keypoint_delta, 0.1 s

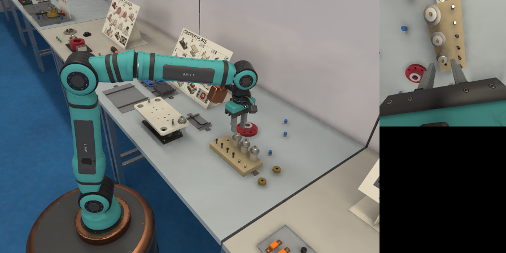R 185 724 975, 0 100 0, -82 0 -57, 36. Base. Camera 1700, 0 59 80, 100 1 0

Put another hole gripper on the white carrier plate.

R500508500 B500500500
